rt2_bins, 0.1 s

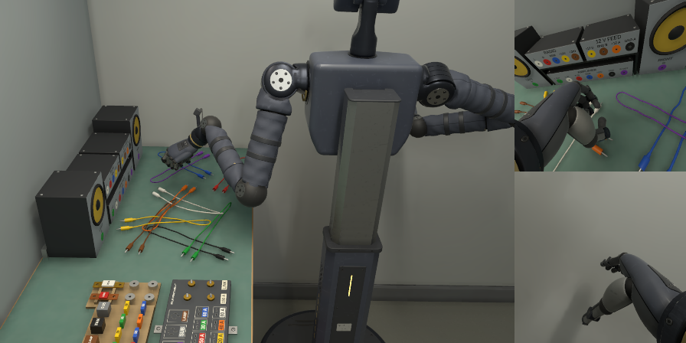R 448 -254 203, 71 0 -71, 71 0 71, 96, tips 15 -12 123, 21 106 124, 4 106 125, -13 107 122, -28 104 102. L 261 566 93, 36 13 -93, 33 -94 0, 10, tips 18 -29 106, 18 -64 107, 6 -44 74, -10 -40 66, -21 -39 59. Base. Camera -1297 324 929, 88 -3 -48, -2 -100 2

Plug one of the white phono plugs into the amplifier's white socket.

0 128 128 128 128 128 128 0 128 128 128 128 128 128 128 128 128 128 128 128 128 128 128 122 132 120 130 124 152 228 128 128 128 128 128 128 128 128 128 128 128 128 128 128 128 128 128 128
